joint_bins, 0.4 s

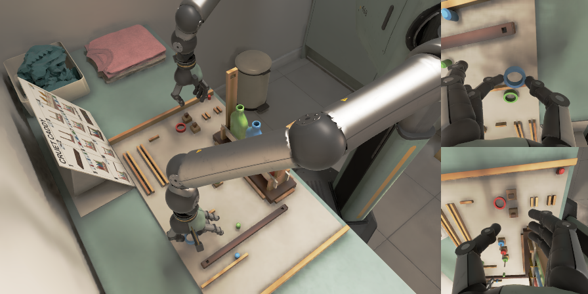R joints 96 10 -123 67 -61 17 -60, 629 -96 153, 1 1 -100, -86 -50 -1, 49, tips 0 -34 145, 23 32 147, 0 33 146, -23 33 146. L joints 84 30 -123 51 -57 17 -46, 640 364 63, 0 0 -100, 96 28 0, 35, tips 0 27 145, 23 -84 142, 0 -26 147, -23 -87 141. Torso joints 844. Base. Camera 569 718 949, -3 -60 -80, -100 7 -1

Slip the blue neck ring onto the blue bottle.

128 128 128 129 128 128 128 100 128 128 128 128 128 128 128 128 128 128 128 128 140 138 132 150 119 121 133 40 128 128 128 128 128 128 128 128 128 128 128 128 128 128 128 128
